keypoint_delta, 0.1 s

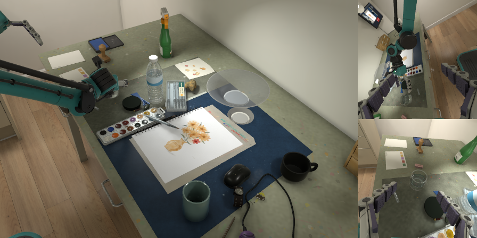R -263 766 993, -15 64 75, 98 0 19, 104. L -463 558 862, 66 61 -44, -73 38 -57, 116. Camera 868, 0 69 73, 100 0 0

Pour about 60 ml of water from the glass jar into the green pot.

R500500499500500501501500501 L500500500500500500500500500
